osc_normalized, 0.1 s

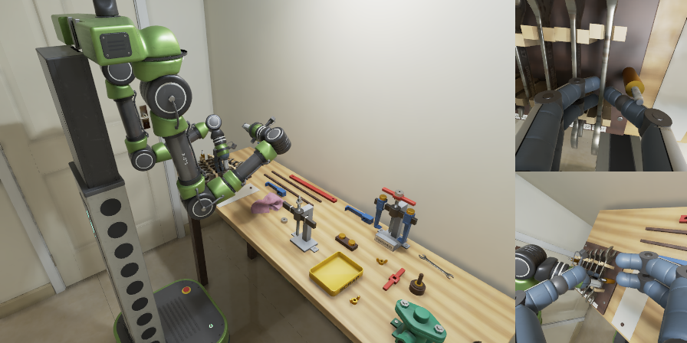R 498 -66 1134, 42 74 -53, 47 -67 -58, 31, tips 0 -24 129, 12 23 130, -12 23 130. L 426 121 914, 0 11 -99, -1 -99 -11, 3, tips 0 11 145, 12 -9 147, -12 -9 147. Base. Camera -229 -1063 1679, 51 70 -50, 80 -60 -2

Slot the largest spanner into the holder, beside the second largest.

[0.038, -0.111, -0.024, -0.148, -0.065, -0.102, 0.51, 0.000, 0.000, 0.000, 0.000, 0.000, 0.000, 0.000, 0.000, 0.000, -0.003, 0.000, 0.006, 0.000, 0.000, 0.000, 0.88, 0.000, 0.009, -0.002, 0.000, -0.012, -0.002, 0.000, -0.012, -0.002, 0.000, 0.000, 0.000]
